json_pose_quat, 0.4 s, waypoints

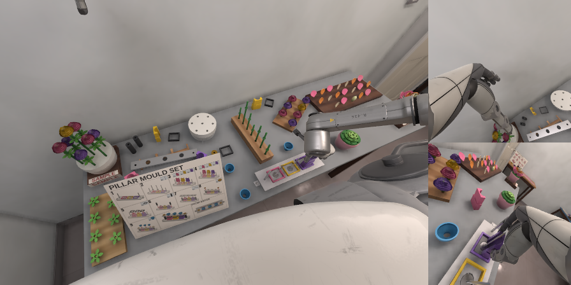R 326 -561 85, -2 -2 -100, 9 -100 2, 28, tips 13 18 134, 16 76 136, 7 48 68, -11 47 60. L 637 78 642, 0 0 -100, -100 0 0, 104, tips 9 10 133, 25 -112 135, 6 -113 135, -11 -113 131. Base. Head -19 57. Camera 122 -25 781, 51 -17 -84, -32 -95 0
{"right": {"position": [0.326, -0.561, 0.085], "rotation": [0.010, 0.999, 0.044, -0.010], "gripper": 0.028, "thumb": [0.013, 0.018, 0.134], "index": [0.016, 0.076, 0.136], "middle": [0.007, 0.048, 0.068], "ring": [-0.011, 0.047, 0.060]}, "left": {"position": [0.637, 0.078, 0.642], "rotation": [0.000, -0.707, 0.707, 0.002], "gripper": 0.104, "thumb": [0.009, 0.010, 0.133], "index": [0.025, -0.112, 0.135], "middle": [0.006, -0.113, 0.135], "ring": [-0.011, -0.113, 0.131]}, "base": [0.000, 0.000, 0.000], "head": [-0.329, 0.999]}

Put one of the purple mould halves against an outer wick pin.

{"right": {"position": [0.326, -0.561, 0.081], "rotation": [0.010, 0.999, 0.044, -0.009], "gripper": 0.014, "thumb": [0.013, 0.020, 0.133], "index": [0.016, 0.075, 0.135], "ring": [-0.012, 0.047, 0.060]}, "head": [-0.330, 0.997]}
